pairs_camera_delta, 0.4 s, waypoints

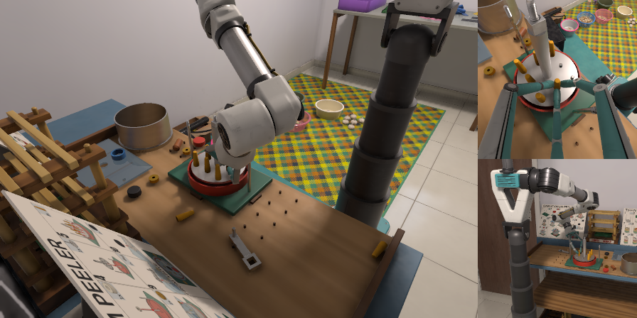R -25 15 769, -11 22 97, 93 36 2, 10, tips 0 -13 199, 11 6 199, -9 4 198. Base. Camera 567, -2 -80 -60

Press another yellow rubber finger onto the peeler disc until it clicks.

position x=+0 y=-1 z=+0 rotation rx=-0.8 ry=+0.0 rz=+0.0 grip=-2 thumb thumb_x=+0 thumb_y=+0 thumb_z=+1 index index_x=+0 index_y=+0 index_z=+1 middle middle_x=+0 middle_y=-1 middle_z=+0 | base forward=+0 left=+0 turn_left=+0.0
